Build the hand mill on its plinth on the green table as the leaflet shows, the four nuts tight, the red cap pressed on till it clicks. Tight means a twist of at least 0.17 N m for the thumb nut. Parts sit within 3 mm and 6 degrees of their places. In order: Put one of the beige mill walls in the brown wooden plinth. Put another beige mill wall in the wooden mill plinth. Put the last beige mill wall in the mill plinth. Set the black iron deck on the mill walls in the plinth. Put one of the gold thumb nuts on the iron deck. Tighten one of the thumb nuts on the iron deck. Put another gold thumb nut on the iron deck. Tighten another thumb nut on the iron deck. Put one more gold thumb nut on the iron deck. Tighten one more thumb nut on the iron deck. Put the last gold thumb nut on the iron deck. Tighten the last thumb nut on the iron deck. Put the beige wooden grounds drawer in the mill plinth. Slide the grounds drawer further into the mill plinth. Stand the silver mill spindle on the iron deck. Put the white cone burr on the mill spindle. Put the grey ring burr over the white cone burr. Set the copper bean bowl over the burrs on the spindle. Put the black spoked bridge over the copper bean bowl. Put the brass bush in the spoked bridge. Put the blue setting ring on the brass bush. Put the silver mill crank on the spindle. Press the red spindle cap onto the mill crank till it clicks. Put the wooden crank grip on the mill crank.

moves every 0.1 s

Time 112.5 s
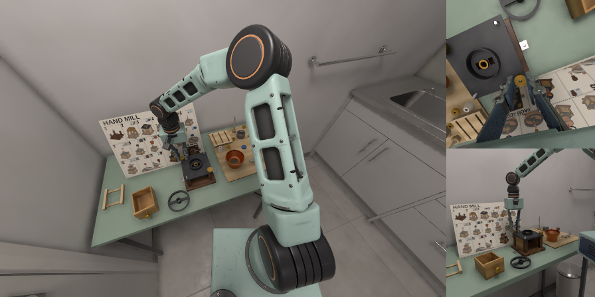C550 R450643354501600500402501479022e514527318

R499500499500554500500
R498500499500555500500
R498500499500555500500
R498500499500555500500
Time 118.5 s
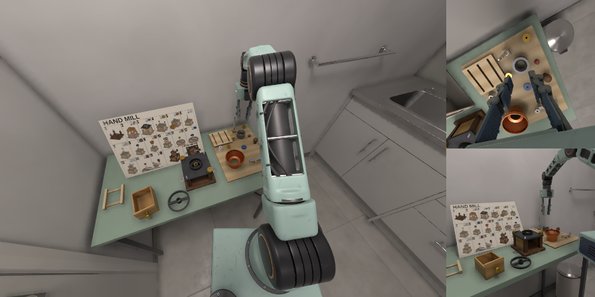C550 R528630413500600500599500511036e523538329

R518527542501481500500
R513530536501486500500
R509530530501491500500
R506530521501495500500
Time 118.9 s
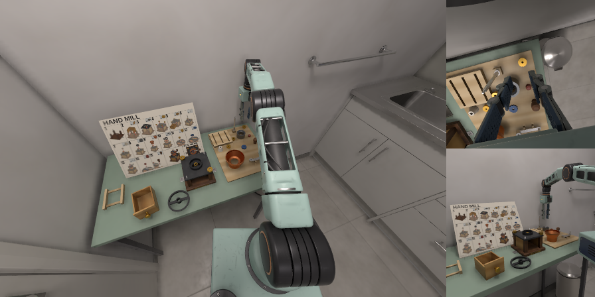C550 R535643430501600499594500535036e530565342

R504531514
R502528510e506554506
R501526506501500500500e503534503
R501522503e500511500
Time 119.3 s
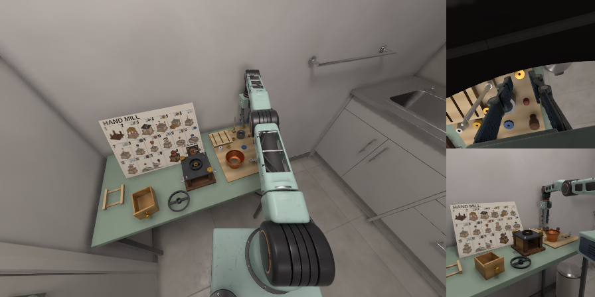C550 R536656433501600500594499535036e532586345

R499511501e498501500
R499504501
hold
R500500500
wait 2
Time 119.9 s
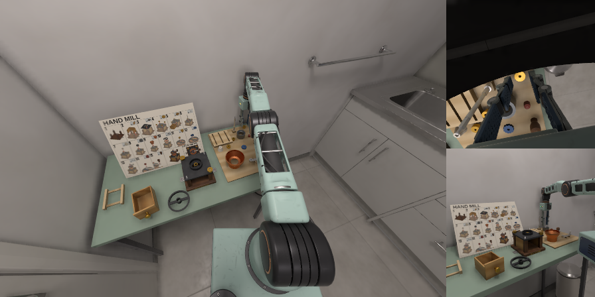C550 R535658433501600500594499535036e532587345

R500505500
R499510500
R499515500
R499515501e501514500
